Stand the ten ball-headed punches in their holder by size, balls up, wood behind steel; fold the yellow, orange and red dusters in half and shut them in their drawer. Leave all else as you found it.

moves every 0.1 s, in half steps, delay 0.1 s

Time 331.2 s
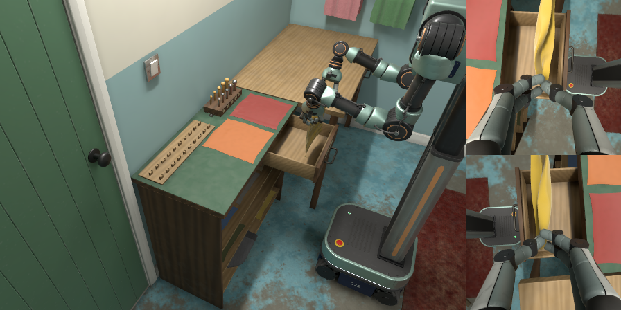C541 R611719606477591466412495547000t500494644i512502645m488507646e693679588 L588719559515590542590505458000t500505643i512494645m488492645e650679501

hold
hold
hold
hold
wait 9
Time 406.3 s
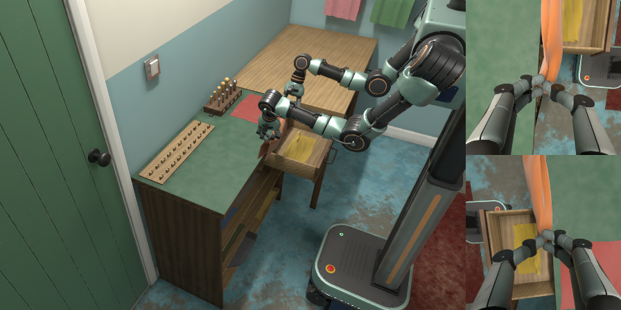C541 R564721580478594475412492547000t500493643i512505645m488506645e650672562 L540721534507594533590508458000t500507643i512494645m488493645e606671477

B499451500
B499441500
B500438500
B499439500
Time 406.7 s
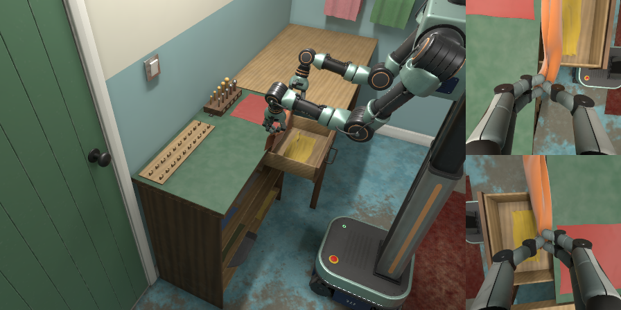C541 R573721596478594475412492547000t500493643i512505645m488506645e659672579 L549721551507594533590508458000t500507643i512494645m488493645e615671494

B499444500
B499455500
B500467499
B500482500
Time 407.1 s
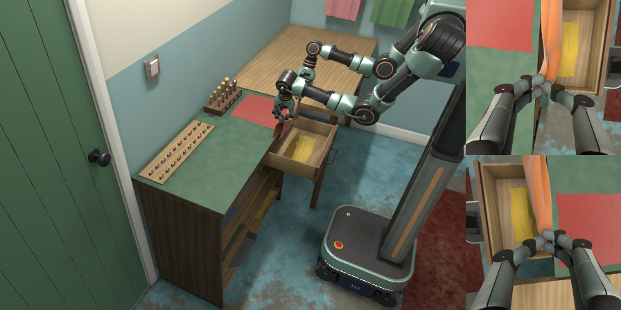C541 R584722618478594474412492547000t500493643i512505645m488506645e669672599 L560721572507595532590508458000t500507643i512494645m488493645e625671514

hold
hold
hold
hold
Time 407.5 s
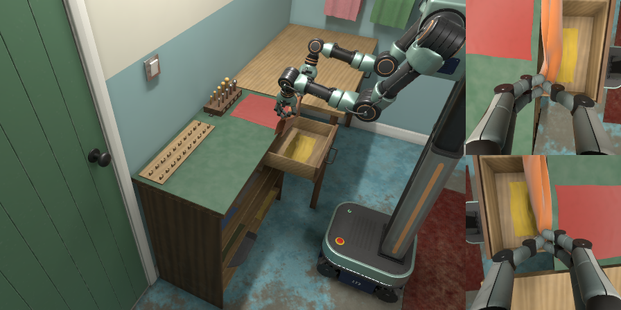C541 R585722621478594475412492547000t500493643i512505645m488506645e671672603 L561721576507594532590508458000t500507643i512494645m488493645e627671518

hold
hold
hold
hold
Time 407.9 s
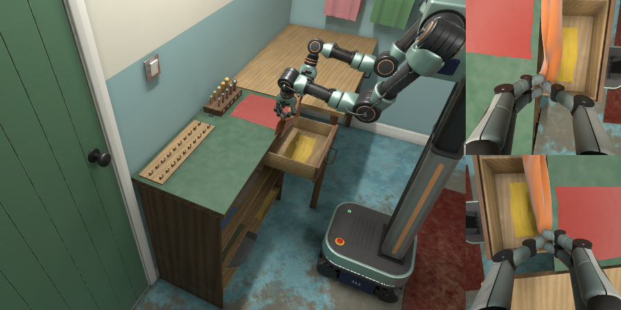C541 R585721621478594475412492547000t500493643i512505645m488506645e671672603 L561721575507594532590508458000t500507643i512494645m488493645e627671518

hold
hold
hold
hold
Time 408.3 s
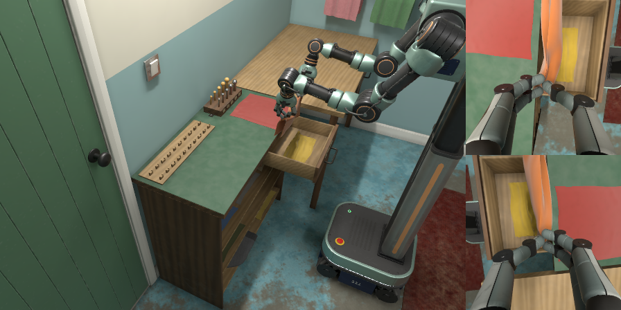C541 R585721621478594475412492547000t500493643i512505645m488506645e671672603 L561721575507594532590508458000t500507643i512494645m488493645e627671518

hold
hold
hold
hold
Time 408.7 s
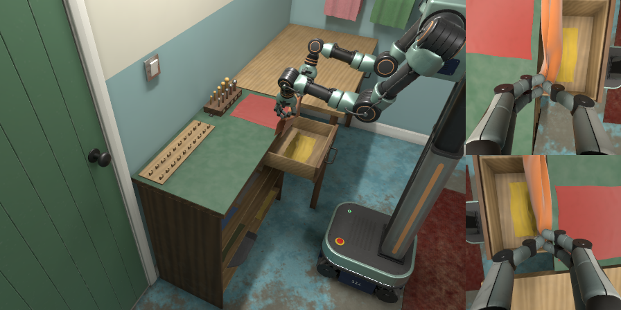C541 R585721621478594475412492547000t500493643i512505645m488506645e671672603 L561721575507594532590508458000t500507643i512494645m488493645e627671518

hold
R501502501 L503502500
R500508500 L503508500
R500516500501500501500 L501516499500498503500
R500520500 L501522499
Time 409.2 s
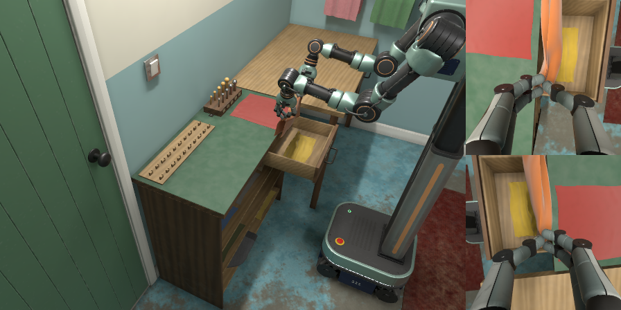C541 R585722621478594475412492547000t500493643i512505645m488506645e671672603 L561722575507594532590508458000t500507643i512494645m488493645e627671518

R499526501503502503500 L501528499500498503500
R499532501503502503500 L501532501500500503500
R499536501503502503500 L500534500501500504500
R499534501503502503500 L500534500501498504500
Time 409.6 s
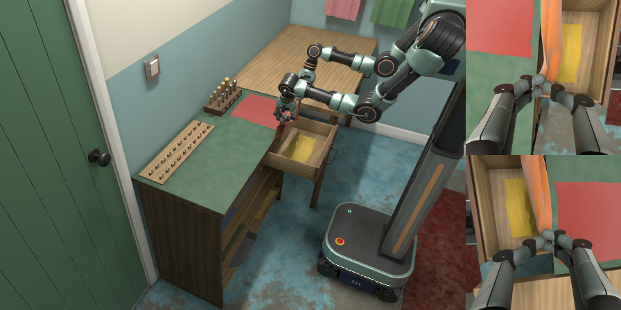C541 R584728621476594476412490547000t500493643i512505645m488506645e671672603 L561728576505594532591510459000t500507643i512494645m488493645e628672517

R500534500503502503500 L501534499501498504500
R503534500503500503500 L503534500
R503534500503500503500 L504534499501500504500
R503534500503500503500 L501534499
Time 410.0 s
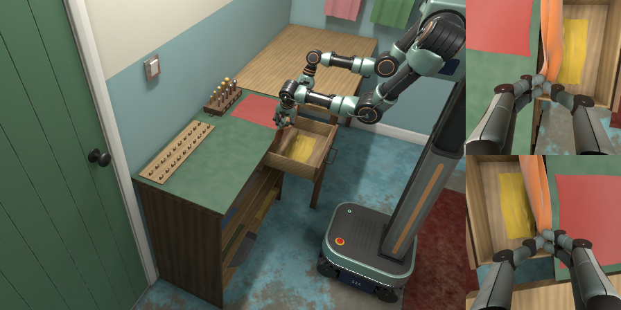C541 R584736622475594478413488548000t500493643i512505645m488506645e672672603 L561736576502594533591512459000t500507643i512494645m488493645e629672517

R501532499503502503500 L501534499500498503500
R503532497503502503500 L501532499500498503500
R504534496503502503500 L506534497501498504500
R507534496 L507534496501498504500
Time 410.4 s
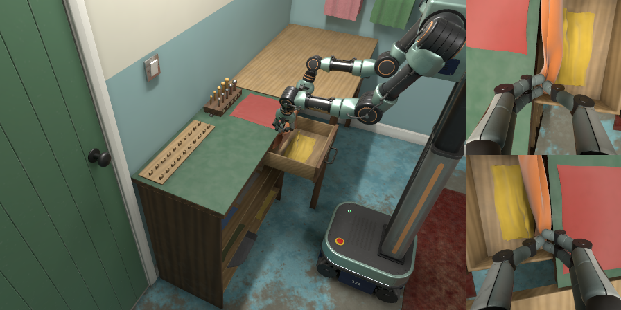C541 R584742622473594480414486548000t500493643i512505645m488506645e672672603 L561742576500594534591514460000t500507643i512494645m488493645e628672516

R511532494503500503500 L511532494
R514530494 L514530494500500503500
R520528491 L518528493
R521526490499500499500 L523526489499500501500
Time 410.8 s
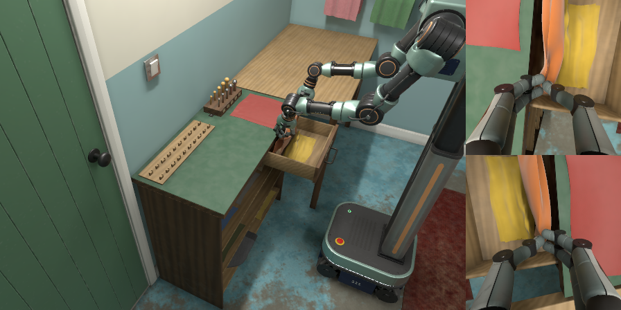C541 R586750621472594482414484548000t500493643i512505645m488506645e673673603 L563750575498594534591516461000t500507643i512494645m488493645e630673516

R525524489 L524524487499500499500
R525524489500500497500 L525524489497502497500
R525524489500498497500 L525526489497502497500
R521524487499498496500 L525524489497500497500
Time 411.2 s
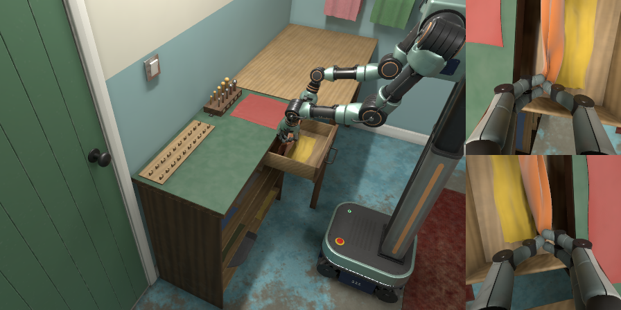C541 R590756619473594481414485548000t500493643i512505645m488506645e676674602 L567756573499594533590515460000t500507643i512494645m488493645e632674514

R524526487499498496500 L524524487497500497500
R524524487500498494500 L523524489496502496500
R524522490500498494500 L521524490496502496500
R523524489500500494500 L523524489496502496500
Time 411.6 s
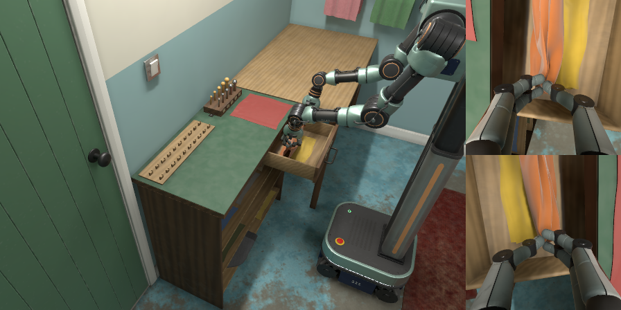C541 R595761616476595480413488547000t500493643i512505645m488506645e677675601 L572761570501595531591512459000t500507643i512494645m488493645e634674514

R524524490497500494500 L524524490497502494500
R524524487497498494500 L525524489497502494500
R524524490500498494500 L523524489496502496500
R523524489500498494500 L524524487496502496500
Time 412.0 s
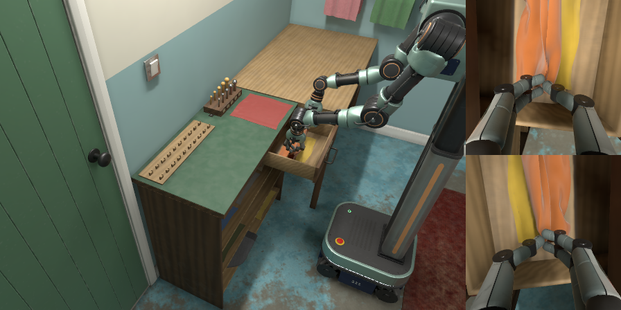C541 R599766614480596479412492547000t500493643i512505645m488506645e677675601 L576766569505596528590508458000t500507643i512494645m488493645e633674514

R523522489500498494500 L524524490
R523522489500498494500 L525524489497500497500
R525524489500498494500 L525524489496502496500
R523522489499500496500 L523522489496502496500
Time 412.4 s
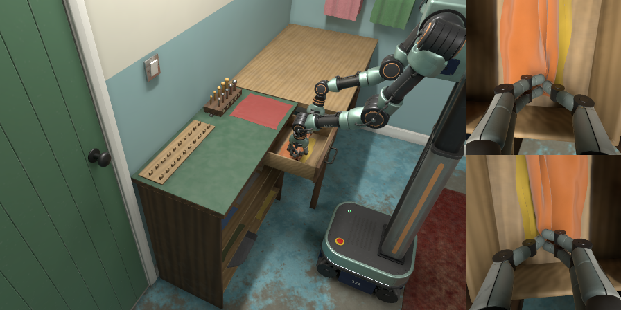C541 R604772612485596478411496545000t500493643i512505645m488506645e677675601 L581772566508596526590504457000t500507643i512494645m488493645e634675514

R521520490499500496500 L521520490
R518516490501500496500 L518516490497500497500
R516512493501498496500 L514512494496500499500
R511508494 L510508496
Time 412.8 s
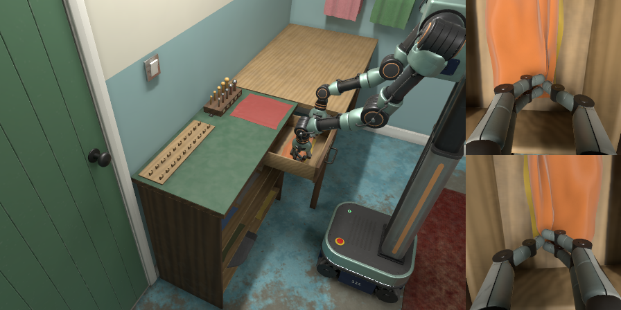C541 R608776610488597478411499545000t500493643i512505645m488506645e677675601 L585777564510597523590501456000t500507643i512494645m488493645e634674514

hold
R503500500
hold
hold
